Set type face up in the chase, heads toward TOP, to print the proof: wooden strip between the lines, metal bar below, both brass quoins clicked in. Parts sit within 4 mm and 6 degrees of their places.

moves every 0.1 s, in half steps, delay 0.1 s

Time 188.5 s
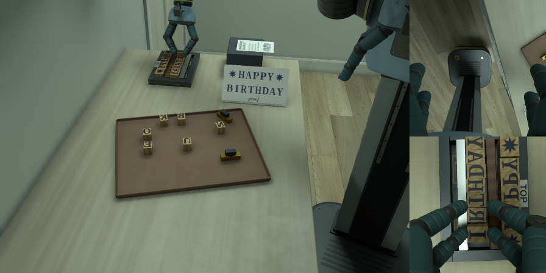C538 R482644544494591458401500515020t519482631i519518631m481519631r481481631e541555530 L571576382500600500412500547112t519566631i519434631m481434631r481566631e646535373

hold
R503502497
Rr500509497
hold
Rm500492497
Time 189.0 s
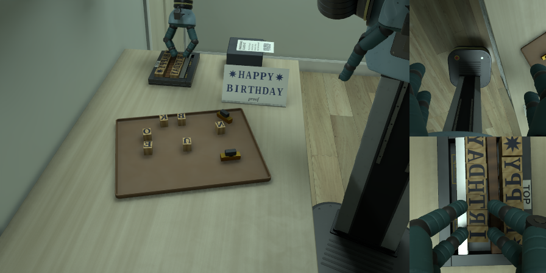C538 R482646543494591459401500515020t519482631i519518631m481519631r481481632e541556530 L571576381500600500412500547112t519566631i519434631m481434631r481566631e646535373

Rm500491497r500509497
Rt500494500i500506500m500497498r500503497
Rt500493500i500507500m500499498r500501498
Rm500500498r500500498
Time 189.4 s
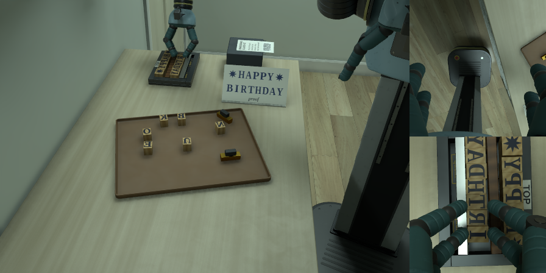C538 R482646543494591459401500515026t519478631i519521631m481520631r481481631e541556530 L571576381500600500412500547112t519566631i519434631m481434631r481566631e646535373

Rt500498500m500501499r500499499
Rm500501500r500498499
Rm500502500r500498500
R503496500m500503501r500497501
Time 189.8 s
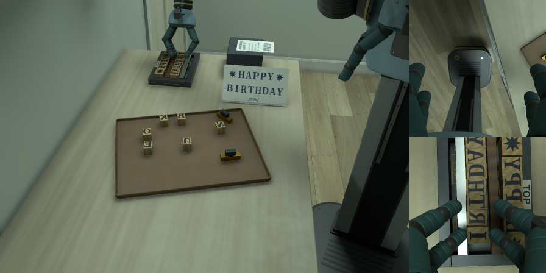C538 R482646543494591459401500515034t519475631i519525631m481521630r481479630e541556530 L571576381500600500412500547112t519566631i519434631m481434631r481566631e646535373

R503488500m500504501r500496501
R503476500r500497501
R503462500r500498501
R504450496500498500500
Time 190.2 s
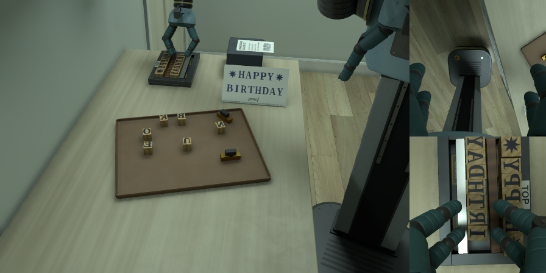C538 R482645543494591459401500515034t519475631i519525631m481524631r481476630e541555530 L571576382500600500412500547112t519566631i519434631m481434631r481566631e646535373

R505440470500482500500
R507438441500464500500e507458487
R513450403500438500500
R514464374499420499500
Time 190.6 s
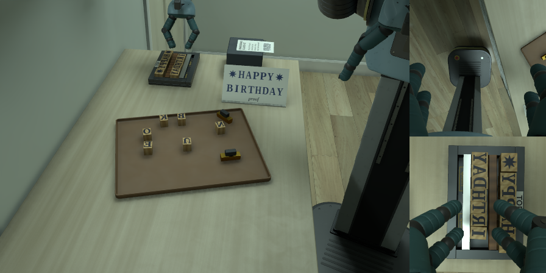C538 R482636539497591459400500508034t519475631i519525631m481525631r481475631e543549529 L571575382500600500412500547112t519566631i519434631m481434631r481566631e646535373

R517480358499408499500
R516492351499402499500
R517498349499400499500e464492471
R517500349497400500500e461500471
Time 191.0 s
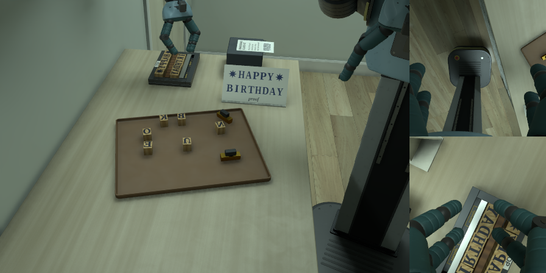C538 R485632516518591463410501457034t519475631i519525631m481525631r481475631e539542523 L571576381500600500412500547112t519566631i519434631m481434631r481566631e646535373

R517498352497402500500e457508469
R517498352497402500500e450514465
R516500353499402499500e442526461
R513504353499402499500
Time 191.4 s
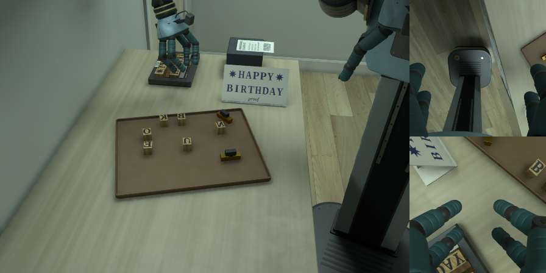C538 R487632492535591478446501416034t519475631i519525631m481525631r481475631e532544518 L571576381500600500412500547112t519566631i519434631m481434631r481566631e646534373

R511520355499402499500
R511536363497408500500
R509548396497430500500
R506550431499454501500
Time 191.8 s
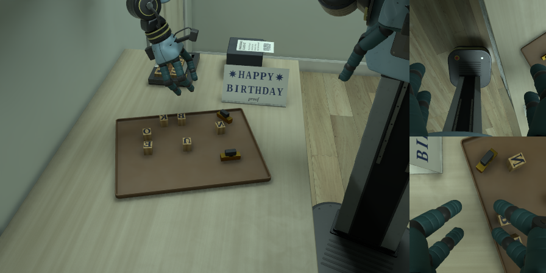C538 R489634473543590497490501400034t519475631i519525631m481525631r481475631e523550512 L571576381500600500412500547112t519566631i519434631m481434631r481566631e646534373

R505538465
R505520485499490501500
hold
hold
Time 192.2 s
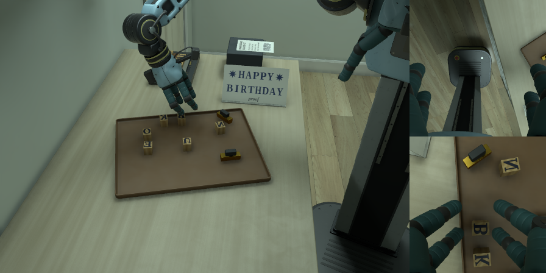C538 R489641464542590505511501401034t519475631i519525631m481525631r481475631e517558507 L571576382500600500412500547112t519566631i519434631m481434631r481566631e646534373

hold
hold
R504508502
R504516502499498501500
R504526502
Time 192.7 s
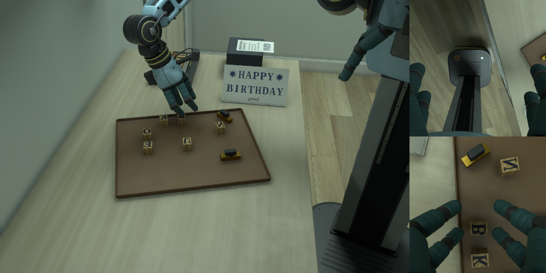C538 R489642464542591505511500401034t519475631i519525631m481525631r481475631e517558507 L571576381500600500412500547112t519566631i519434631m481434631r481566631e646534373

R503530500
R503526500
R503520500
R503512500
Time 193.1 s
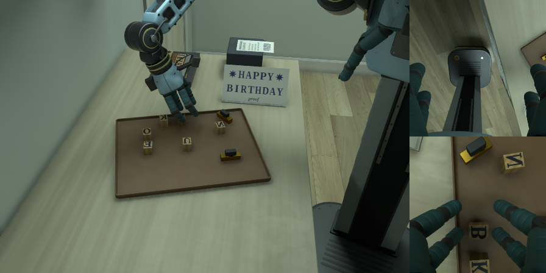C538 R489646464542591505512500401034t519475631i519525631m481525631r481475631e517560507 L571576381500600500412500547112t519566631i519434631m481434631r481566631e646534373

hold
hold
hold
hold
Rt500505500i500494500m500496500r500505500
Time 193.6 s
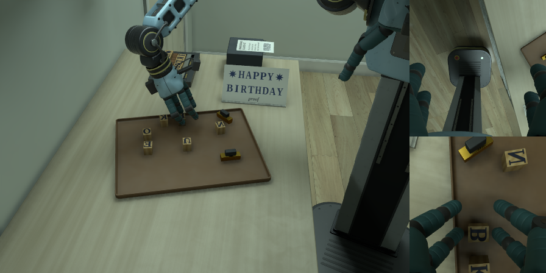C538 R489648464542591505512500401034t519475631i519525631m481525631r481475631e516561506 L571576381500600500412500547112t519566631i519434631m481434631r481566631e646534373

hold
Rt500505500i500494500m500496500r500505500
Rt500503500m500496500r500504500
Rt500503499i500494498m500495499r500506498
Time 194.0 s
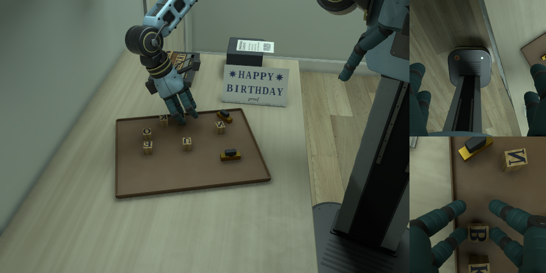C538 R489648464542591505512500401023t519480631i519519631m481521631r481480631e516561506 L571576381500600500412500547112t519566631i519434631m481434631r481566631e646534373

Rt500508497i500487495m500488496r500513495
R501492501t500511495i500482492m500482493r500519492
R504480502t500508497i500487495m500483494r500517494
R503462500t500494503i500510504m500499501r500500501
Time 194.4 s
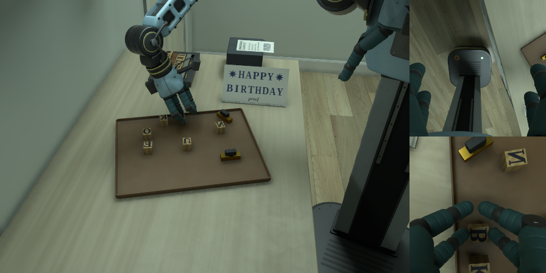C538 R489647464542591505512500401000t519490627i519505626m481519630r481482630e516561506 L571576381500600500412500547112t519566631i519434631m481434631r481566631e646534373

R503440500r500499501
R502428517500492500500m500498501r500500501
R501422548501480499500e525462521
R500432588501466499500
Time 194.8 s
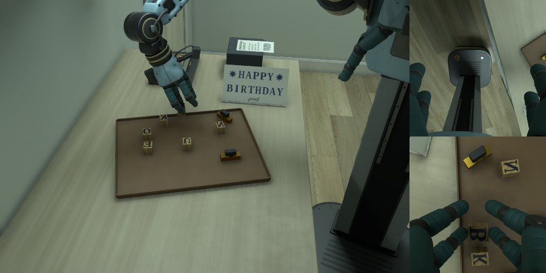C538 R489639465541591506514500401018t519482631i519517631m481520632r481480632e518557508 L571576381500600500412500547112t519566631i519434631m481434631r481566631e646534373

R499450627500450500500m500497499
R498470656500440500500m500496499r500503499
R496484671501432499500
R495492678501430499500r500504499
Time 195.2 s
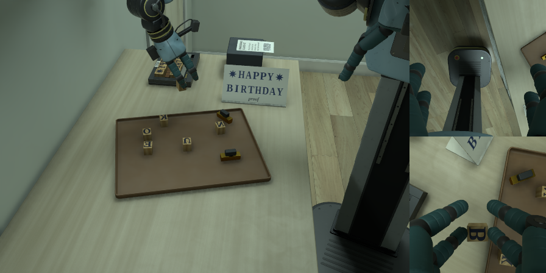C538 R488631488538591517543499410020t519482631i519518631m481519632r481480632e526546514 L571575382500600500412500547112t519566631i519434631m481434631r481566631e646534373

R495494681503428500500m500496499e547468530
R495496681503428500500r500504499e549474531
R496496682503426500500e550478533
R496498682503426500500m500496498r500505498e549484531
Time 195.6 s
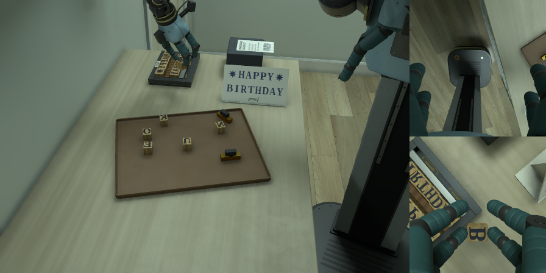C538 R487631516528591530574499433020t519482631i519518631m481519632r481480632e535541519 L571576381500600500412500547112t519566631i519434631m481434631r481566631e646534373

R493498682503426500500
R493506679503426500500r500505498
R492520678504428502500m500495498
R494534654504438502500r500505499
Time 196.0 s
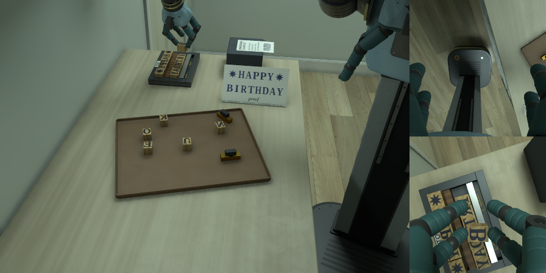C538 R485632541516591538592499462020t519482631i519518631m481519631r481481631e540540522 L571576381500600500412500547112t519566631i519434631m481434631r481566631e646535373

R498546612504454502500r500506499
R499544566503472500500
Rm500495499
R501516513501494501500m500494499r500506498
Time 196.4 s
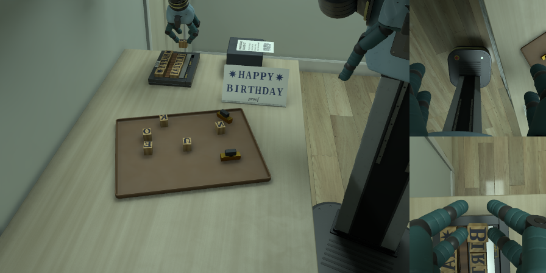C538 R484639559507591541599499486020t519482631i519518631m481519631r481481631e542544526 L571575382500600500412500547112t519566631i519434631m481434631r481566631e646535373

R501504504
hold
Rr500506498
Rm500493498
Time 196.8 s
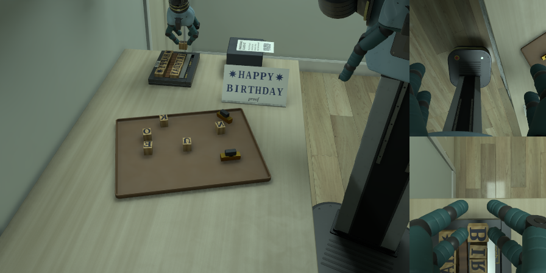C538 R484640559506591542599500486020t519482631i519518631m481519631r481481631e542544526 L571576381500600500412500547112t519566631i519434631m481434631r481566631e646535373

Rr500507498
R501498499
R499498490e500506503
R498500480m500492498
hold
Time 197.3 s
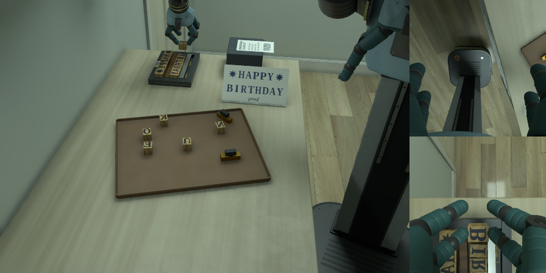C538 R483640558506591542599500486020t519482631i519518631m481519631r481481631e542545526 L571576381500600500412500547112t519566631i519434631m481434631r481566631e646535373

R499504487
R502510496
R501518499
R502518496
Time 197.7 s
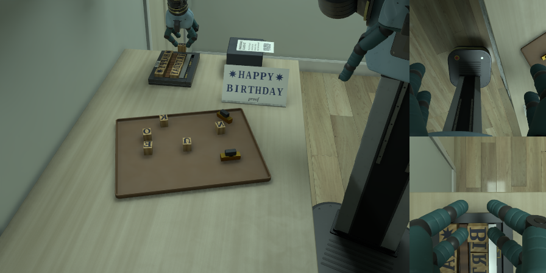C538 R483641556506591542599500486020t519482631i519518631m481519631r481481631e542545526 L571576381500600500412500547112t519566631i519434631m481434631r481566631e646535373

R500516492m500491497r500508498
R502514493
R502514496
R504516499
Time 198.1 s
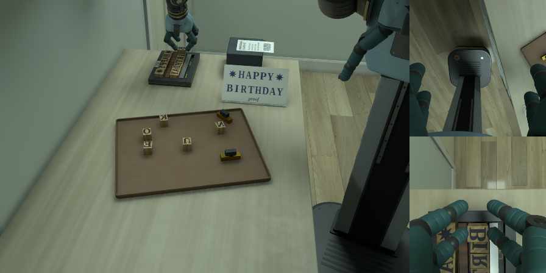C538 R483644555506591542599500486020t519482631i519518631m481519631r481481631e540546526 L571576381500600500412500547112t519566631i519434631m481434631r481566631e646535373

R506514500
R504510502r500509497
hold
hold
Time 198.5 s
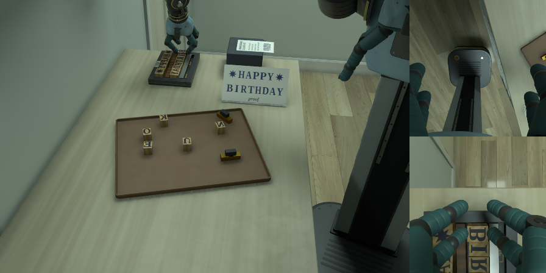C538 R483646555506591542599500486020t519482631i519518631m481519631r481481631e539547526 L571576381500600500412500547112t519566631i519434631m481434631r481566631e646535373

Rm500491497
R503498500r500509497
hold
Rt500494500i500506500m500497498r500503497
Rt500493500i500507500m500499498r500501498
Rm500500498r500500498
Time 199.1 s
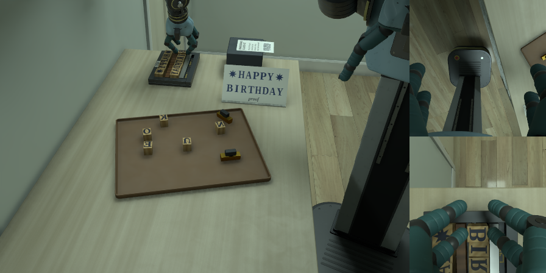C538 R483646555506591542599500486025t519479631i519521631m481519631r481480631e539547526 L571576381500600500412500547112t519566631i519434631m481434631r481566631e646535373

Rm500501499r500500499
Rm500501499r500499499
Rm500502500r500498500
Rm500503501r500497501
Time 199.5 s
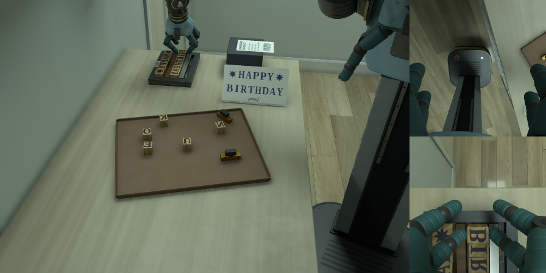C538 R483646555506591542599500486033t519475631i519525631m481521629r481479629e539547526 L571576381500600500412500547112t519566631i519434631m481434631r481566631e646535373

Rm500504502r500496502
R503496500m500503501
R503488500
R503476500
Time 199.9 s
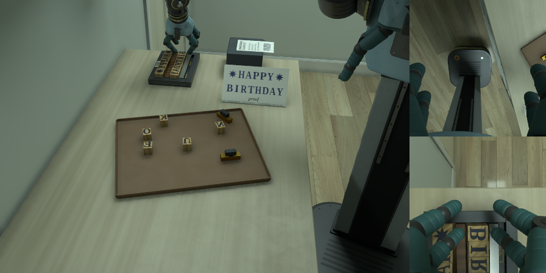C538 R483646555506591542599500486034t519475631i519525631m481524631r481476631e539547526 L571576381500600500412500547112t519566631i519434631m481434631r481566631e646535373

R503462500
R504450499500504500500
R509444492500524500500
R513444479500550500500
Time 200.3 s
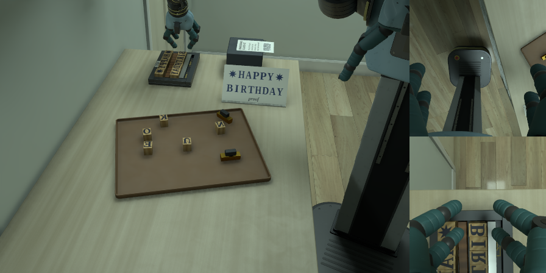C538 R483640555506591542599500485034t519475631i519525631m481525631r481475631e541545526 L571576381500600500412500547112t519566631i519434631m481434631r481566631e646535373

R518454467500576500500e485498490
R523466457499596501500e476508489
R526480451499606501500e471516489
R526490448499612499500e471520489
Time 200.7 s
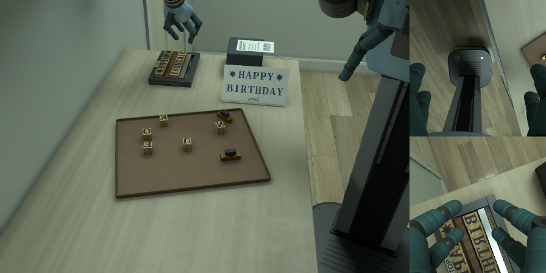C538 R486633550522591536585501447034t519475631i519525631m481525631r481475631e540543524 L571576381500600500412500547112t519566631i519434631m481434631r481566631e646534373

R524498447499614499500
R523506446499614499500
R523520446499614499500
R521532447499610499500
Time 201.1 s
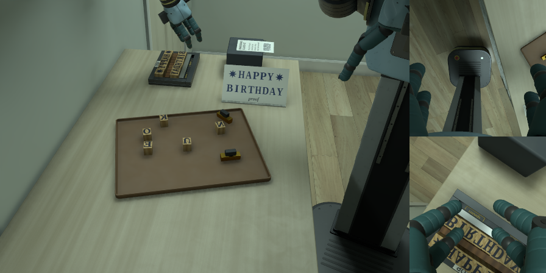C538 R490633541539591516538500408034t519475631i519525631m481525631r481475631e536545523 L571576381500600500412500547112t519566631i519434631m481434631r481566631e646534373

R517544457500590500500
R511548468500564500500
R508536482500538500500
hold
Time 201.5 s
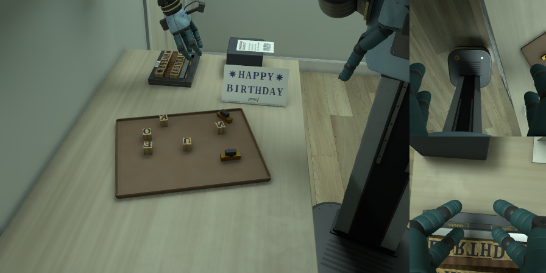C538 R492641533542591496490501401034t519475631i519525631m481525631r481475631e533550522 L571576381500600500412500547112t519566631i519434631m481434631r481566631e646534373

hold
R503502500
hold
hold
hold
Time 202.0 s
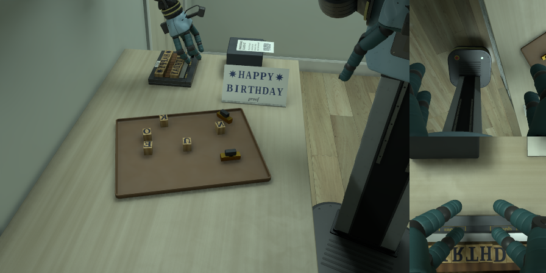C538 R493642533542591495486500401034t519475631i519525631m481525631r481475631e533550523 L571576381500600500412500547112t519566631i519434631m481434631r481566631e646534373

hold
R503508500e498512504
R503516500
R501524501
R500524500
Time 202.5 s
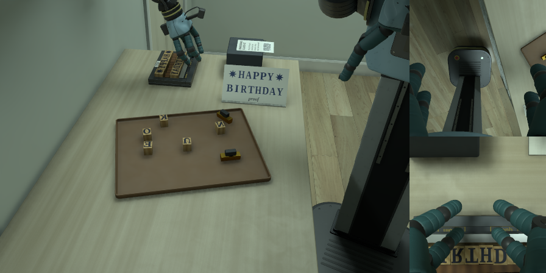C538 R493643533542591495487500401034t519475631i519525631m481525631r481475631e533551523 L571576381500600500412500547112t519566631i519434631m481434631r481566631e646534373

R500520500
R500516500
R499512501
R496510501499500501500
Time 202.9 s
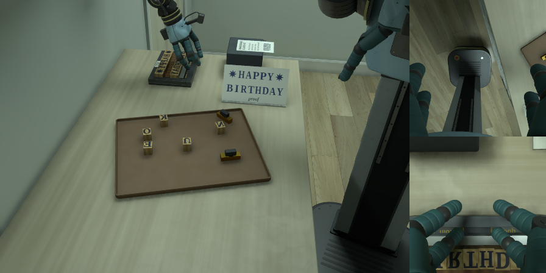C538 R492647533542591495487500401034t519475631i519525631m481525631r481475631e531553523 L571576381500600500412500547112t519566631i519434631m481434631r481566631e646534373

R493506501
R491504503
R491504503
R491504503m500501501
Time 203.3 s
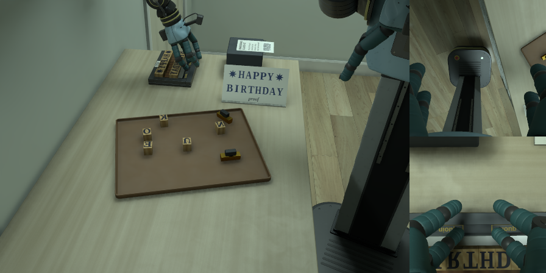C538 R491648533542591494487500401034t519475631i519525631m481525631r481475631e530555522 L571575381500600500412500547112t519566631i519434631m481434631r481566631e646534373

R493504501
hold
Rr500499500
hold
hold
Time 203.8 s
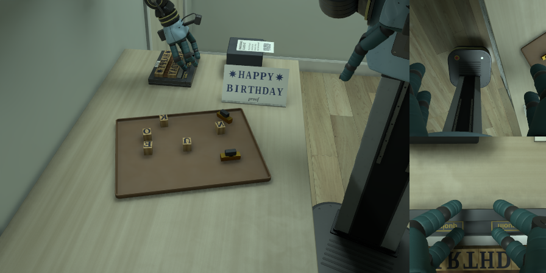C538 R490648533542591494486500401034t519475631i519525631m481525631r481475631e529556522 L571576381500600500412500547112t519566631i519434631m481434631r481566631e646534373

R506496500t500505500i500495500m500495500r500505500
R510490499
R511482500t500505500i500495500m500495500
R508472500t500501500i500499500m500499500r500501500
R508462500t500506498i500490497m500490497r500509497
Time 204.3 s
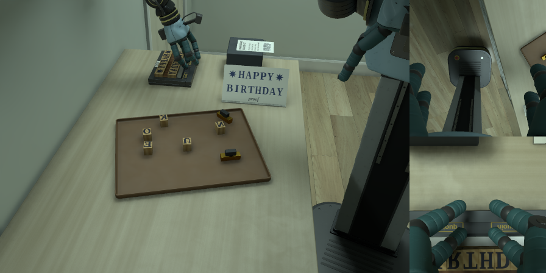C538 R490646533542591494487500401024t519480631i519520631m481520631r481479631e530554522 L570576382500600500412500547112t519566631i519434631m481434631r481566631e646534373

R507452496t500502500i500498500m500498500r500503500
R511434479500506500500t500505499i500492498m500492498r500508498
R520420454500514500500t500499501i500502501m500502501r500498501
R534418419500524500500m500503501r500498501e549436503
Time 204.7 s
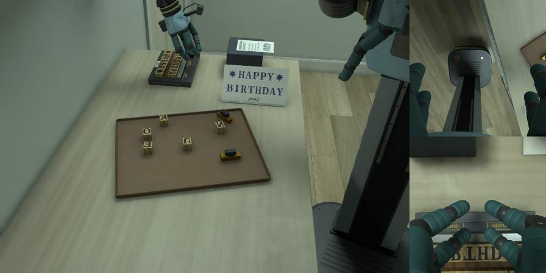C538 R491638531541591494485500401014t519484630i519514630m481514630r481485630e533550523 L571576381500600500412500547112t519566631i519434631m481434631r481566631e646534373

R547426387500534500500i500504501e557436502
R557444362499540499500
R561462349499544499500t500499500
R564480341497548497500
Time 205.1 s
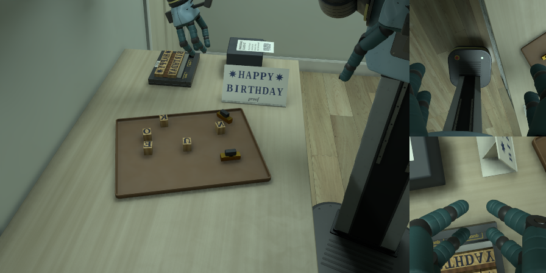C538 R498628514539591487468501405019t519483631i519518631m481518631r481483631e542539523 L571576381500600500412500547112t519566631i519434631m481434631r481566631e646535373

R564494338496548498500
R564508338496550498500e519470488
R564522341497548500500e505480487
R561546349497546500500
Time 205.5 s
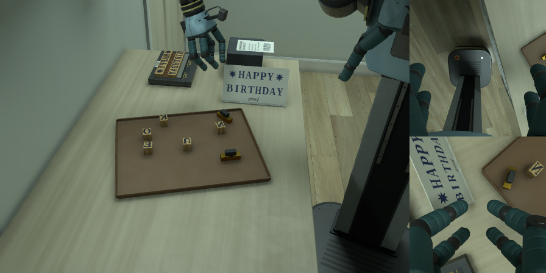C538 R507627488535591478445500416020t519482631i519518631m481518631r481482631e547532520 L571575381500600500412500547112t519566631i519434631m481434631r481566631e646535373

R555566363497542500500
R543574397496532498500
R530570433496522498500
R517548465
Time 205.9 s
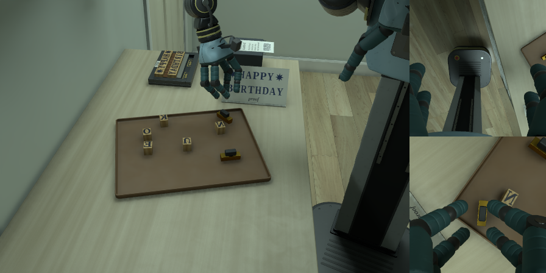C538 R515637468530591471429501429020t519482631i519518631m481518631r481482631e542531517 L571576381500600500412500547112t519566631i519434631m481434631r481566631e646534373

hold
hold
hold
R503500500
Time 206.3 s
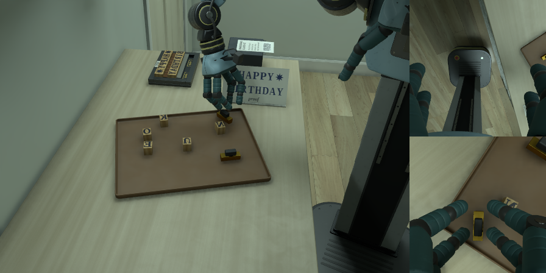C538 R516641465529591469427500432020t519482631i519518631m481518631r481482631e538533515 L571575382500600500412500547112t519566631i519434631m481434631r481566631e646534373

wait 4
R501500501
hold
hold
hold
R504506499500506500500
R506514497500510500500
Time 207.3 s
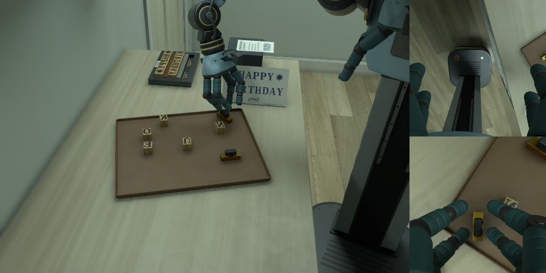C538 R516642465529591469427500432020t519482631i519518631m481518631r481482631e538534515 L571576381500600500412500547112t519566631i519434631m481434631r481566631e646534373

R506524497
R504528499
R503528500
R503522500
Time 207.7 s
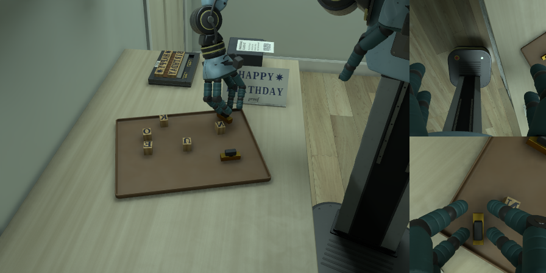C538 R516645464528590468424500435020t519482631i519518631m481518631r481482631e536535515 L571576381500600500412500547112t519566631i519434631m481434631r481566631e646534373

hold
hold
hold
hold
